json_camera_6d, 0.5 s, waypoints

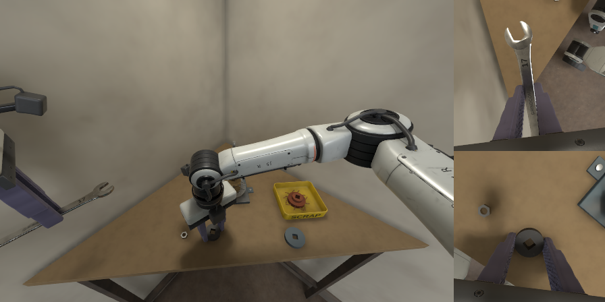R -42 235 487, 0 77 63, 83 -35 43, 45. L -327 117 306, 0 77 64, 71 45 -54, 17. Base. Camera 506, 0 -77 -64
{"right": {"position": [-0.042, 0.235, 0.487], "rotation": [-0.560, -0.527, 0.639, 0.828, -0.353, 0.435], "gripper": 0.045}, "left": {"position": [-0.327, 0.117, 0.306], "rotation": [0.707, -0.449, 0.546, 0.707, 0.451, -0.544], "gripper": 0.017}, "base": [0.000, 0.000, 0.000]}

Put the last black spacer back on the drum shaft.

{"right": {"position": [-0.042, 0.208, 0.464], "rotation": [-0.558, -0.529, 0.639, 0.830, -0.357, 0.429], "gripper": 0.035}, "left": {"position": [-0.327, 0.117, 0.305], "rotation": [0.707, -0.457, 0.540, 0.707, 0.448, -0.547], "gripper": 0.000}, "base": [0.000, 0.000, 0.000]}
